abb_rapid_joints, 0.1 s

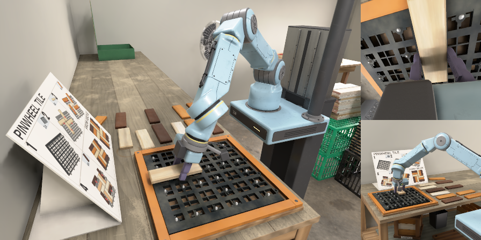R joints -30 55 16 75 -51 49 51, 616 390 902, 33 0 -94, 0 -100 0, 45. Torso joints 538. Base. Camera 777 847 1304, -29 -85 -44, -95 32 0
MoveAbsJ [-29.9,55.1,15.7,74.6,-51.0,48.6,51.2], vmax, fine, tool0;
g_MoveTo 45.3;
Set_torso [538.2];
Set_base [0.0,0.0,0.0];

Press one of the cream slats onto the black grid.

MoveAbsJ [-29.9,55.1,15.6,74.7,-51.0,48.4,51.4], vmax, fine, tool0;
g_MoveTo 60.3;
